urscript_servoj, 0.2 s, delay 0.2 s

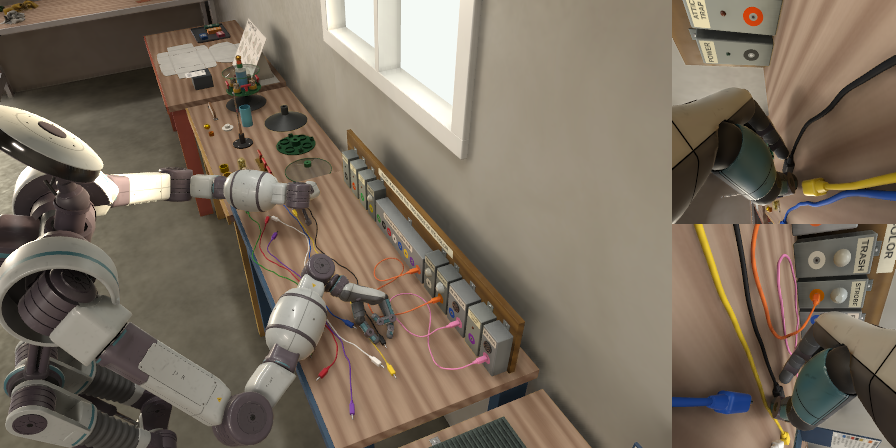R joints 64 28 -50 99 -16 -100 17, 779 -252 17, 3 -78 -63, 100 1 3, 9, tips 21 37 153, 23 79 155, 9 54 93. L joints 72 45 -56 90 1 -106 36, 757 487 17, -33 71 -63, -90 -44 -3, 10, tips 21 -37 153, 23 -80 155, 8 -54 93. Torso joints 461. Base. Camera 375 -1187 1194, 24 76 -61, 93 -35 -7
servoj([1.1114, 0.4812, -0.8655, 1.7339, -0.2709, -1.7537, 0.2967]) # right
rq_move(235) # right
set_thumb([0.021, 0.037, 0.153]) # right
set_index([0.023, 0.079, 0.155]) # right
set_middle([0.009, 0.054, 0.093]) # right
servoj([1.2619, 0.7792, -0.9845, 1.5684, 0.0198, -1.8443, 0.6245]) # left
rq_move(234) # left
set_thumb([0.021, -0.037, 0.153]) # left
set_index([0.023, -0.080, 0.155]) # left
set_middle([0.008, -0.054, 0.093]) # left
set_torso([0.461])
set_base([0.000, 0.000, 0.0000])

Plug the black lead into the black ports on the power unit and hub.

servoj([1.1073, 0.4818, -0.8662, 1.7369, -0.2729, -1.7541, 0.2990]) # right
rq_move(247) # right
set_thumb([0.021, 0.041, 0.153]) # right
set_index([0.024, 0.074, 0.155]) # right
set_middle([0.009, 0.053, 0.092]) # right
servoj([1.2591, 0.7763, -0.9809, 1.5639, 0.0183, -1.8438, 0.6353]) # left
rq_move(250) # left
set_thumb([0.022, -0.042, 0.153]) # left
set_index([0.024, -0.074, 0.155]) # left
set_middle([0.009, -0.054, 0.093]) # left
